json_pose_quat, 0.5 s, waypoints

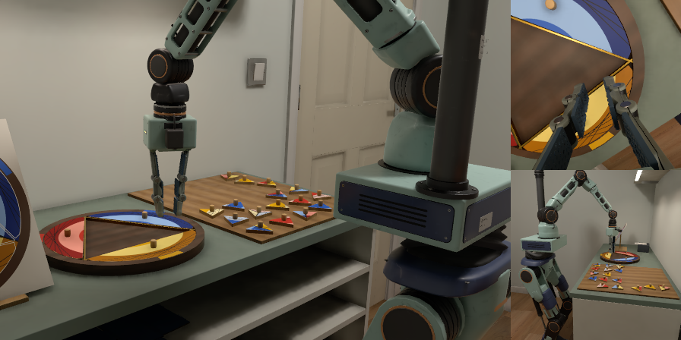R 450 237 84, 3 -1 -100, -43 -90 0, 24. Base. Camera -410 918 410, 66 -72 -22, -73 -68 4
{"arm": {"position": [0.450, 0.237, 0.084], "rotation": [0.001, 0.975, -0.223, 0.015], "gripper": 0.024}, "base": [0.000, 0.000, 0.000]}

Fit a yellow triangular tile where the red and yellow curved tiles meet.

{"arm": {"position": [0.558, 0.070, 0.085], "rotation": [0.007, 0.984, -0.168, 0.057]}}
